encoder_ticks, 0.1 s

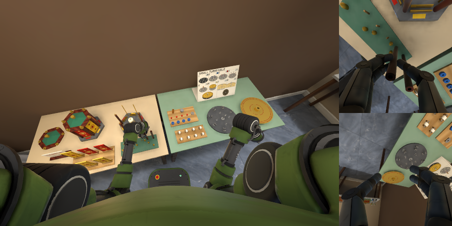R joints 28 -15 139 -47 -106 -85, 314 -453 1160, 30 -30 -91, 70 71 0, 61, tips 0 -40 145, 12 38 147, -12 38 147. L joints -4 -13 104 20 -59 145, 428 165 943, -4 3 -100, 83 -55 -4, 5, tips 0 10 144, 12 -13 146, -12 -12 146. Torso joints 834. Base. Head -3 60. Camera 99 -4 1823, 50 -3 -87, -5 -100 0
2369,1874,3628,1508,842,1076,61,0,-40,145,12,38,147,-12,38,147,1999,1904,3227,2280,1378,3698,5,0,10,144,12,-13,146,-12,-12,146,834,0,0,2048,2013,2732

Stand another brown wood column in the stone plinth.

2369,1874,3628,1508,842,1076,61,0,-40,145,12,39,147,-12,39,147,2004,1909,3307,2267,1297,3726,0,0,4,141,12,-8,144,-12,-6,144,834,0,0,2048,2013,2732
